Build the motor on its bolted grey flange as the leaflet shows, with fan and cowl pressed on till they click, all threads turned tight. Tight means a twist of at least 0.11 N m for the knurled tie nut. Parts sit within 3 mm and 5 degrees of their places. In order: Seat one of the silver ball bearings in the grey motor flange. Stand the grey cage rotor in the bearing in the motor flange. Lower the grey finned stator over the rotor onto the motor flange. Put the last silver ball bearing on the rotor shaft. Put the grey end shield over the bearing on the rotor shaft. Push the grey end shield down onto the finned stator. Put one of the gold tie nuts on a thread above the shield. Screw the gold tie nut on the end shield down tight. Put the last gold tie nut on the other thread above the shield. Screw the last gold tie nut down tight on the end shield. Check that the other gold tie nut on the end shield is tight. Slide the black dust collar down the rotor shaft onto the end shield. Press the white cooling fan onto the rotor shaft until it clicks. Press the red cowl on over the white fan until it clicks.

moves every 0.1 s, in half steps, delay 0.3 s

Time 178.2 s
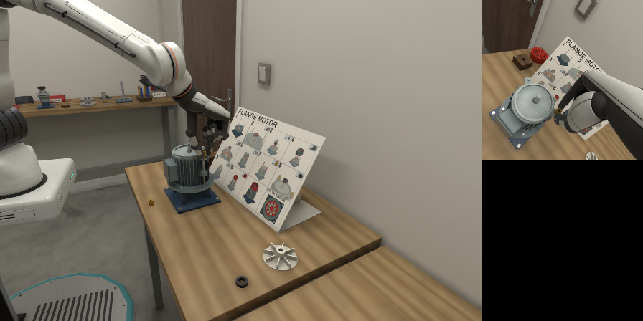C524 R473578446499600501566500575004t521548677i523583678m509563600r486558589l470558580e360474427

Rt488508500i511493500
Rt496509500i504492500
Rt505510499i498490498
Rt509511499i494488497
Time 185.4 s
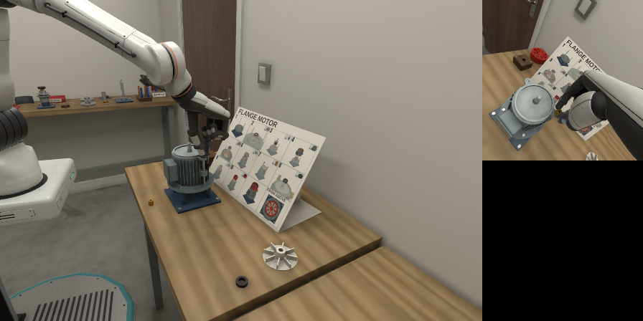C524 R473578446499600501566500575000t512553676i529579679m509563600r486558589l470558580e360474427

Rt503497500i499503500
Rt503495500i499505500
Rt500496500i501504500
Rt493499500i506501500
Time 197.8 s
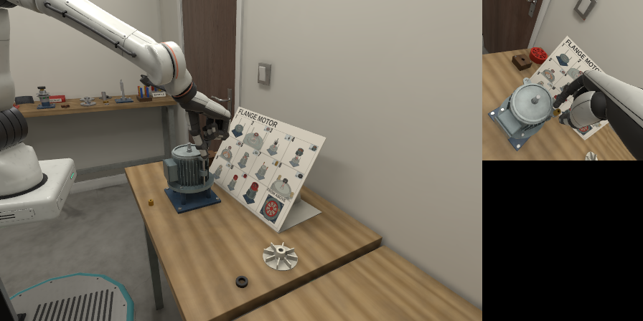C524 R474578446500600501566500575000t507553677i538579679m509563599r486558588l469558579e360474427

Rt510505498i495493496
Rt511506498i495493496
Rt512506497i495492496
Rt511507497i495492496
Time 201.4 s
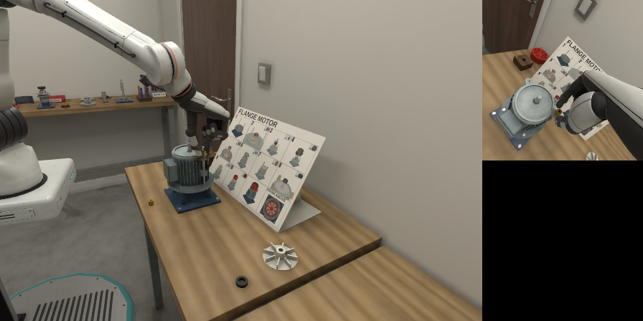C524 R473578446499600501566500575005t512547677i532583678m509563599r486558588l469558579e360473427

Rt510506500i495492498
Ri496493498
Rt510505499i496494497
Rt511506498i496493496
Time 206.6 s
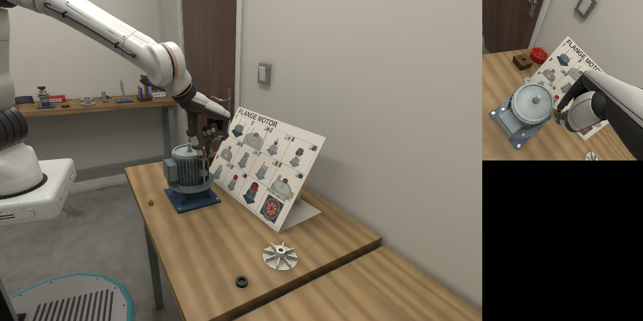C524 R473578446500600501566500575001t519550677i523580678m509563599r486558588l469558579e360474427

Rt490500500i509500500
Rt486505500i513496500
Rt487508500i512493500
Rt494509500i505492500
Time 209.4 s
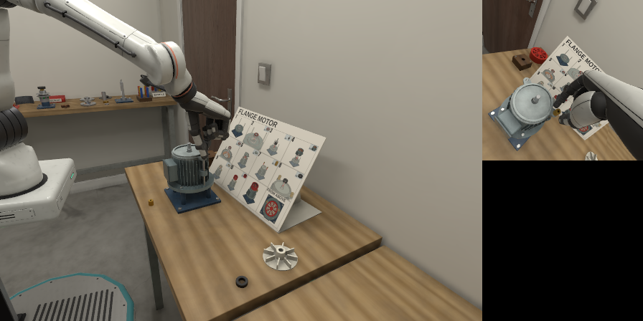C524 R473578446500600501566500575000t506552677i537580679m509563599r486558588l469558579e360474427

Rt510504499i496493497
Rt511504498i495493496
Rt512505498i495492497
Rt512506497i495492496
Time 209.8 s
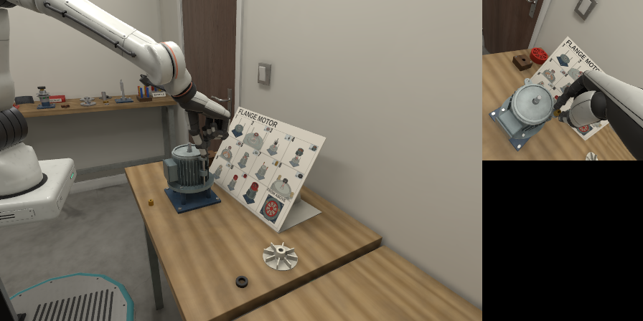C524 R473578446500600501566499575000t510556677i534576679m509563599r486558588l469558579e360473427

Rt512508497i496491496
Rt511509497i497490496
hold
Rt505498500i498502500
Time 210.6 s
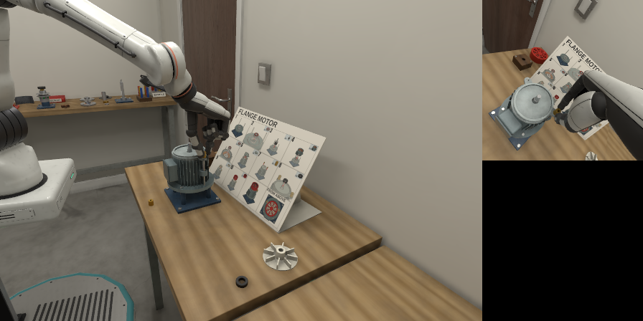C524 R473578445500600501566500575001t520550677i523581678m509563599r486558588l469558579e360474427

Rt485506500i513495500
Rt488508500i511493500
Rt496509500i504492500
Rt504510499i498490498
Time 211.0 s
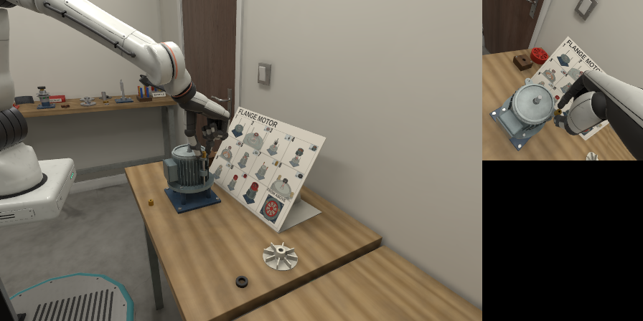C524 R473578446499600501566500575007t517545677i527584678m509563599r486558588l469558579e360473427

Rt509511499i494489497
Rt510506500i495492498
Ri496493498
Rt510505499i496494497
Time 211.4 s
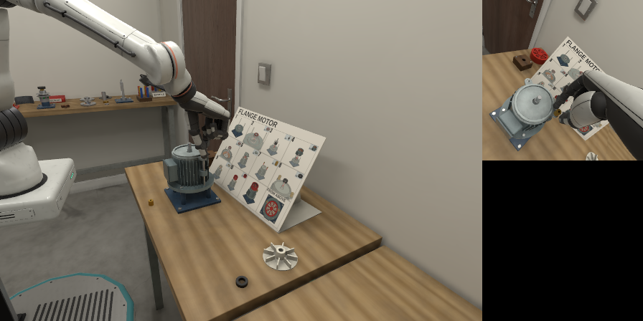C524 R473578446499600501566500575000t508555677i536575678m509563599r486558588l469558579e360473427

Rt511505498
Rt511506497i495493496
Rt512507497i495492496
Rt512508497i495491496
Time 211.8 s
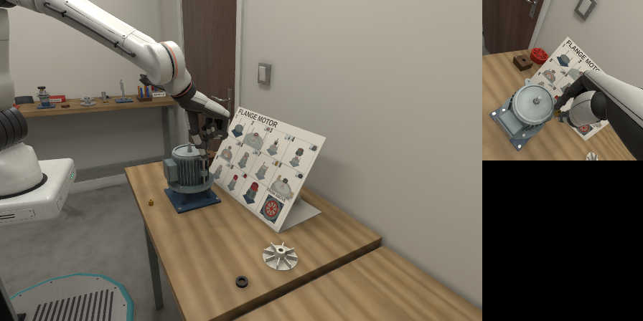C524 R473578446499600501566500575000t510555677i533576679m509563599r486558588l469558579e360473427

Rt511509497i496490496
Rt510511497i498490497
Rt504499500i498501500
Rt503497500i499504500
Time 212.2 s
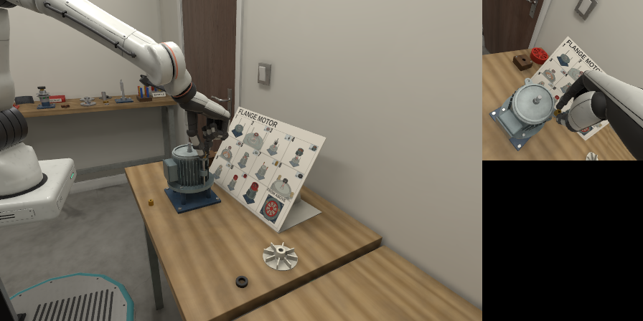C524 R473578446499600501566500575000t515551677i527580679m509563599r486558588l469558579e360474427

Rt502495500i499505500
Rt499497500i502503500
Rt492500500i508501500
Rt486504500i512496500
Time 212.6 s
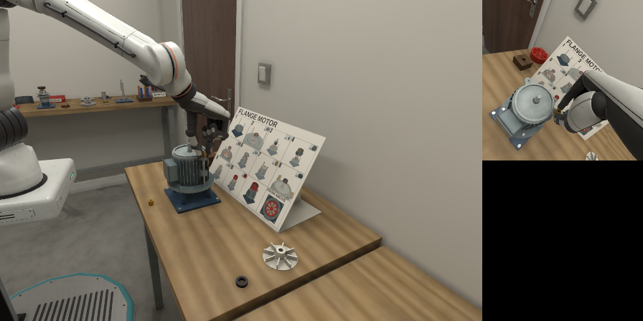C524 R473578446499600501566500575003t521548677i523582679m509563599r486558588l469558579e360474427

Rt486508500i513493500
Rt492508500i507492500
Rt501509499i500491498
Rt508510499i495487497
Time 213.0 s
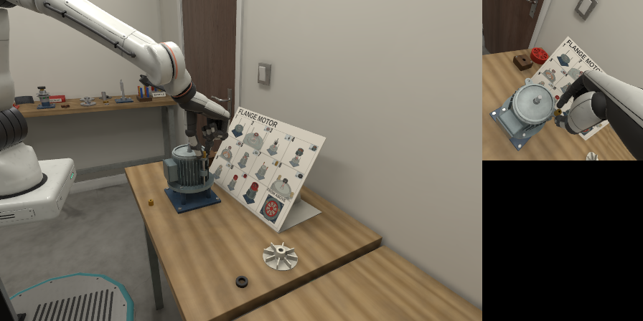C524 R473578446499600501566500575006t514546677i530584679m509563599r486558588l469558579e360474427

Rt509510498i494488496
Rt509505500i495493498
Rt510504499i496493497
Ri496493497
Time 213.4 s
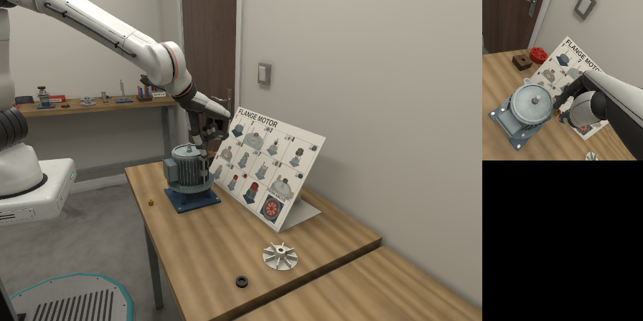C524 R473578446500600501566500575000t509556677i536576678m509563599r486558588l469558579e360473427

Rt512505498i496493496
Rt512505498i495492496
Rt513507498i495492496
Rt512508497i496491496
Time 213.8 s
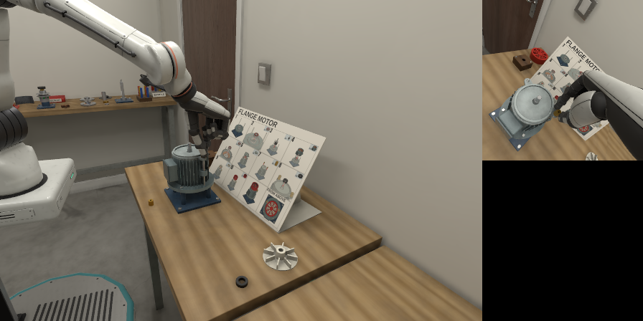C524 R473578446499600501566500575000t510555676i532577679m509563599r486558588l469558579e360474427

Ri497490496
Rt510510497i499489497
Rt505497500i498502500
Rt504494500i499505500
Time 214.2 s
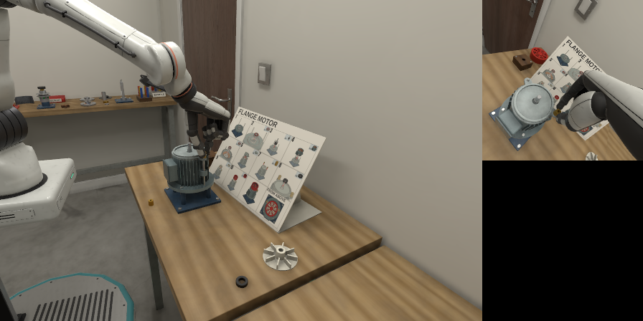C524 R473578446499600501566500575000t515551677i526580679m509563599r486558588l469558579e360474427

Rt501495500i500505500
Rt494498500i505503500
Rt488503500i511498500
Rt485507500i513494500
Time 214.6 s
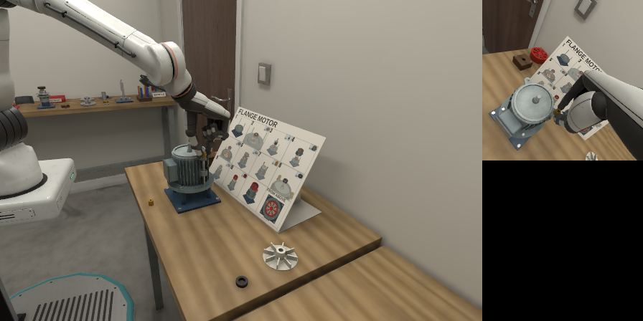C524 R473578446499600501566500575004t522547677i522582678m509563599r486558588l469558579e360474427

Rt490508500i510492500
Rt498509500i503492499
Rt506510499i497489497
Rt509511499i494489497
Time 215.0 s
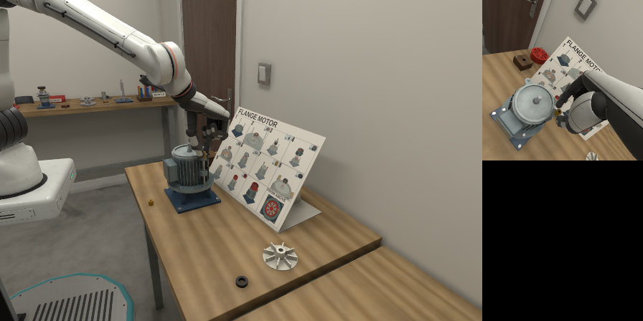C524 R473578446499600501566500575004t511548677i533582679m509563599r486558588l469558579e360473427

Rt509505499i495493498
Rt510505499
Ri496494497
Rt511506499i496494497
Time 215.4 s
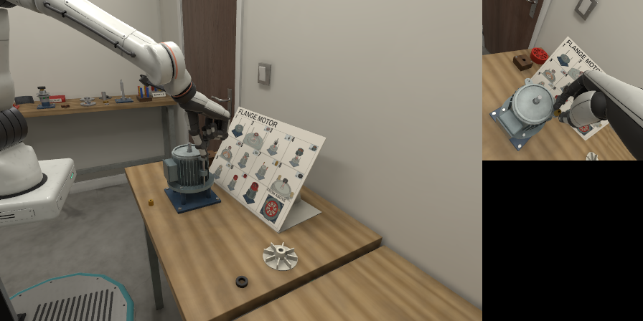C524 R473578446499600501566500575000t509556677i536575678m509563599r486558588l469558579e360473427

Rt511507498i495493497
Rt512507497i495492496
Rt512508497i495491496
Rt511510497i496490496
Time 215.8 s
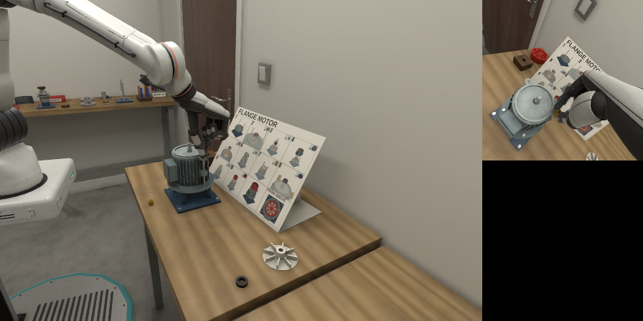C524 R473578446499600501566500575000t511554677i532577679m509563599r486558588l469558579e360474427

hold
Rt505499500i498501500
Rt504496500i499504500
Rt503495500i499505500
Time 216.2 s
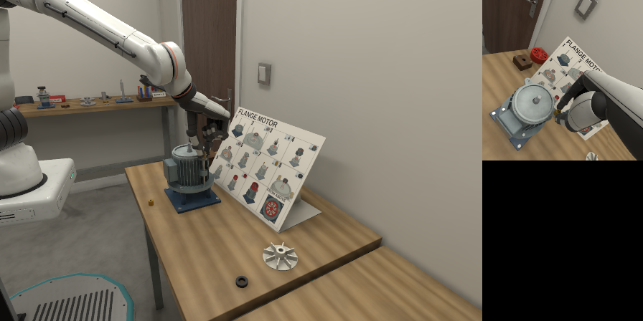C524 R473578446499600501566500575000t517550677i526580678m509563599r486558588l469558579e360474427

Rt498497500i503503500
Rt490501500i508500500
Rt486505500i513496500
Rt487508500i512493500
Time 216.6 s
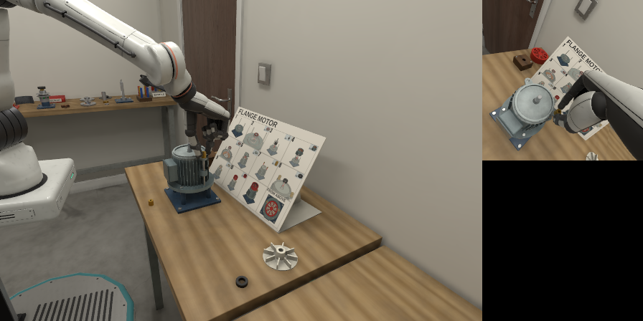C524 R473578446499600501566500575006t522546677i523583678m509563599r486558588l469558579e360474427

Rt494508499i506492499
Rt503510499i499490498
Rt508511498i494486496
Rt510507500i494491498
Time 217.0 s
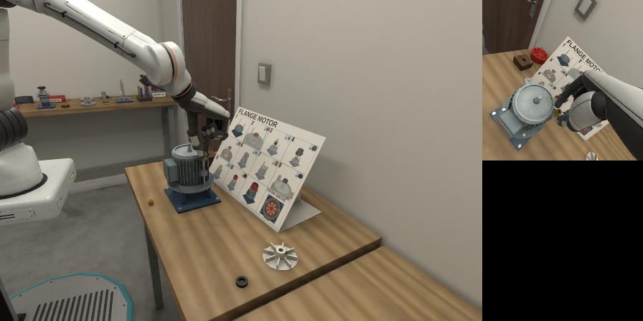C524 R473578446500600501566500575002t509549678i536582679m509563599r486558588l469558579e360474427

hold
Rt510505499i497493497
Ri497493497
Rt511505498i496493496
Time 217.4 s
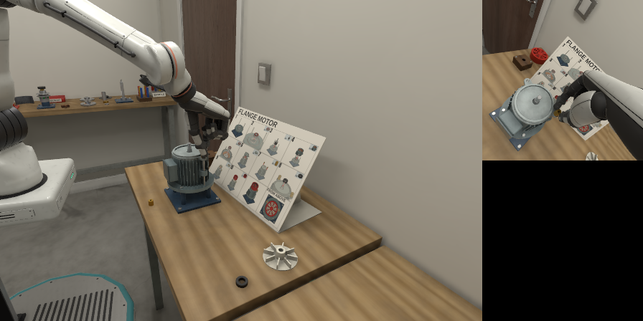C524 R473578446499600501566500575000t509556677i534575679m509563599r486558588l469558579e360473427

Rt512505498i495493496
Rt512506498i495492497
Rt513507498i496492497
Ri497491497
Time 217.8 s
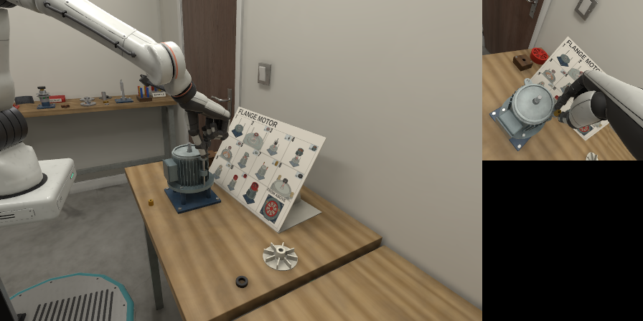C524 R473578446499600501566500575000t510555677i532577679m509563599r486558588l469558579e360474427

Rt509509497i499490496
Rt506505498i500494497
Rt504497500i500502499
Rt504493501i501505500
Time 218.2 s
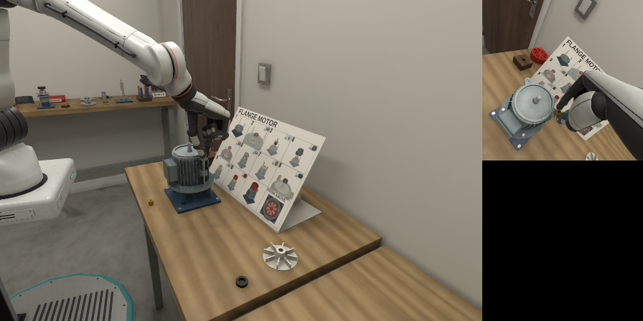C524 R473578446499600501566500575000t515552676i526580679m509563599r486558588l469558579e360474427

Ri500505501
Rt502497500i499503500
Rt502499500i498501500
hold
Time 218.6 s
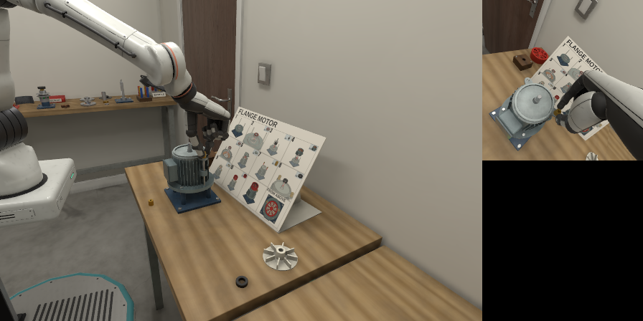C524 R473578446499600501566500575002t516549676i525582678m509563599r486558588l469558579e360474427

Rt499500500i500501500
Rt501501500i499501500m500499504r500500503l500499502
Ri498502500m500498506r500498504
Rt502502500i498500500r499499505l501498505
Rt501506500i499495500
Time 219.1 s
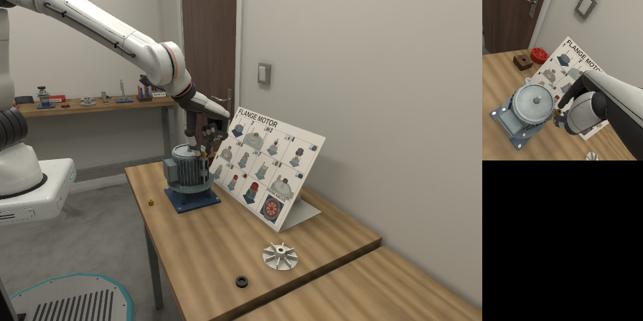C524 R473578446499600501566500575008t520545677i524585678m509563599r486558588l469558579e360474427

hold
Rt500501500i500494500
Ri501494500
Rt500505499i500496499r500500499
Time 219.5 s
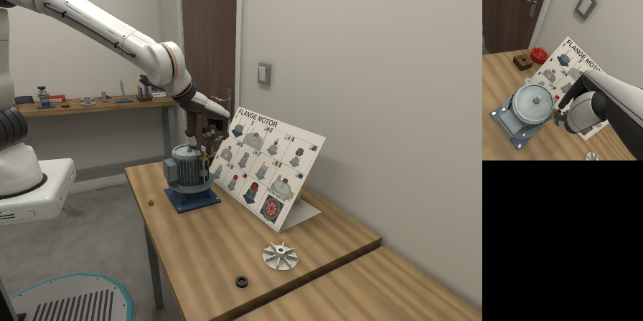C524 R473578446499600501566500575004t521548677i522584678m509561605r486557594l470556584e360474427

Rt501510497i501494497m500500497r500501497l500500498
Rt501514496i501491496m500499495r500500496l501500496
Rr500500496
Rt501511497m500500495r500500496l501501496
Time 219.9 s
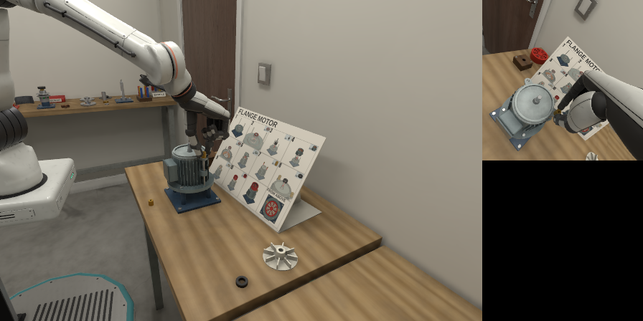C524 R473578446499600501566500575002t521548677i523581679m509561605r486557594l470556584e360473427

Rm500500495r500500496l501501496
Rr500501496
Rm500500496r500501496l500501497
Rm500500496r500501496l500501497
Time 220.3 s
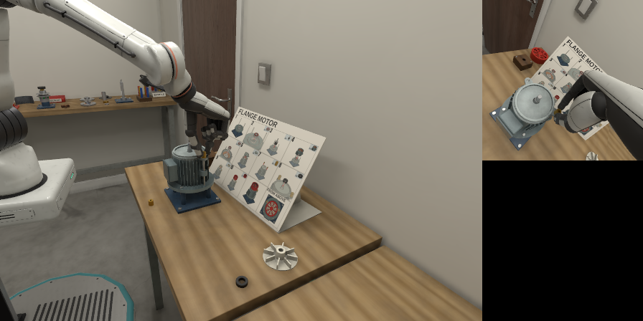C524 R473578446499600501566500575000t521549677i523581678m509561599r486557589l470557579e360474427

hold
Rm500500496r500501496l500501497
hold
Rm500501497r500502498l500501498
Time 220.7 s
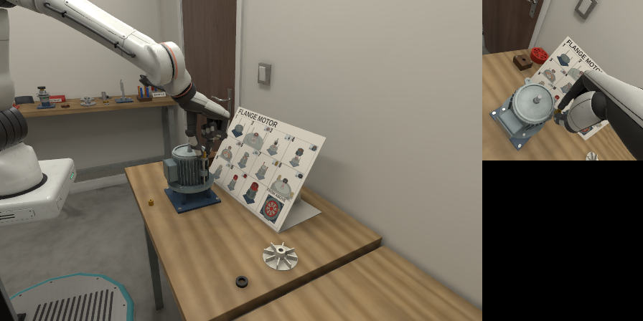C524 R473578446499600501566500575001t521549677i523581678m509562595r486558584l470558576e360474427

hold
Rm500502498r499502499
hold
hold
hold
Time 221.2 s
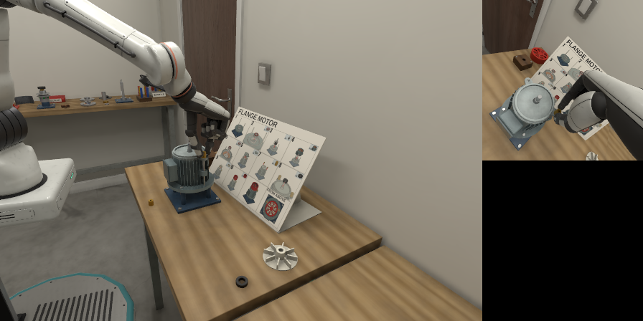C524 R473578446499600501566500575001t521549677i523581678m509562590r486559580l469559573e360474427

Rt501509498m500500501r500500501l500500501
Rt500499500i500501500m500500503r500499502l500499502
Rt499495500i500505500m500499504r500499503l501499503
Rt495496500i504504500m500499504r500499503l501499503
Rt490500500i509500500m500500503r500500503
Rt487505500i512495500m500500503r500500503l501500502
Rt489508500i511493500
Rt496509499i505493499m500500502r500500502l501500502
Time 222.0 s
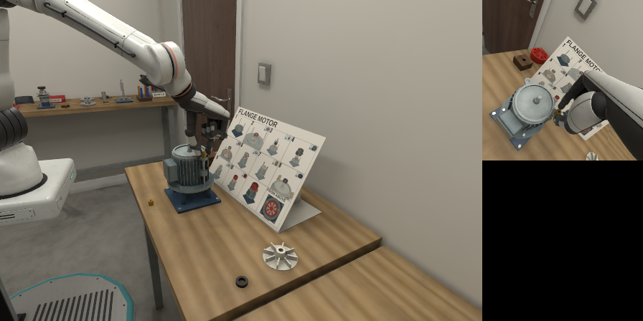C524 R473578446499600501566500575006t520546677i523583678m510563592r486559583l469558575e360473427

Rt504510499i498491498
Rt509511498i494489497m500500501r500499501
Rt510506500i495492498m500500501r500499501
Ri496493498l500500501
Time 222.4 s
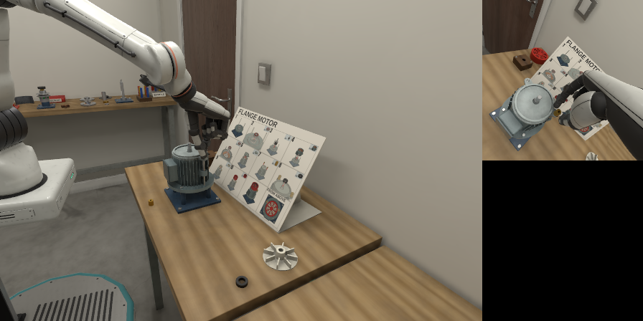C524 R473578446499600501566500575000t506552677i537578678m509563596r486559586l469558578e360473427

Rt510505499m500500501r500500501
Rt510505499i496493497
Rt512505498i495493496
Rt513506498i495493496m500500501
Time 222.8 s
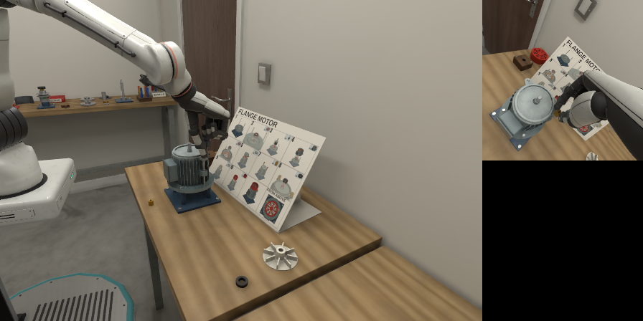C524 R473578446499600501566500575000t509556677i533576678m509563597r486558588l470558579e360473427

Rt514507497i495492496
Rt514508498i496491497
Ri497491497
Rt509498501i497502500
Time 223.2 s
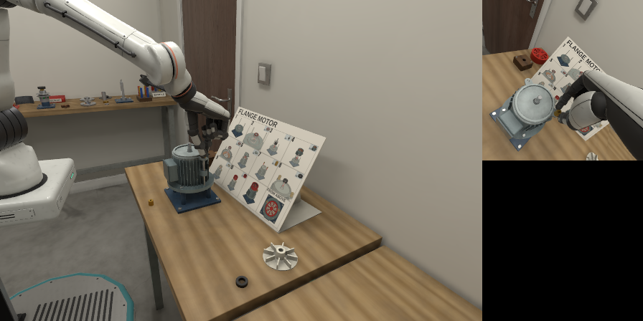C524 R473578446499600501566500575000t510554676i529578678m509563598r486558588l469558579e360474427

Rt507495501i499504500
Rt506493500i499506500r500500501
Rt501496500i501504500
Rt493499500i507501500
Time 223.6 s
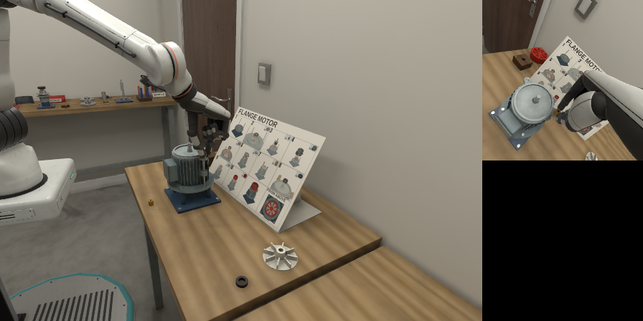C524 R473578445500600501566500575000t516552676i523580678m509563599r486558588l469558579e360474427

Rt487504500i512497500
Rt486507500i513493500
Rt492508500i508492500
Rt500509500i500491499
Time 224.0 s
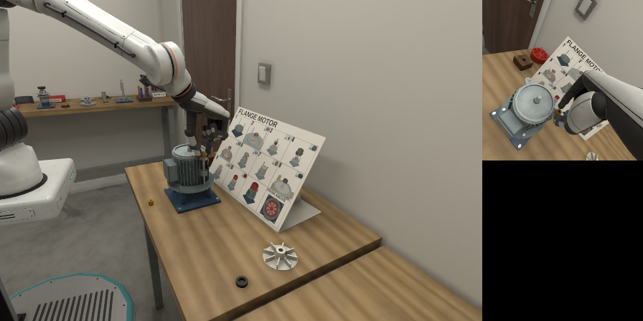C524 R473578446499600501566500575008t519545677i525585678m509563599r486558589l469558579e360473427

Rt507510499i495490498
Rt509510498i494489496
Rt509505499i496493497
Rt510505499
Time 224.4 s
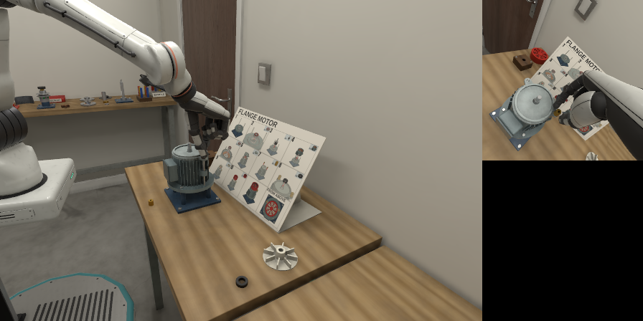C524 R473578446499600501566500575000t506552677i537578678m509563599r486558589l469558579e360473427

Ri496494497
Rt511505498i495494497
Rt512505498i494493497
Rt513506498i495492497
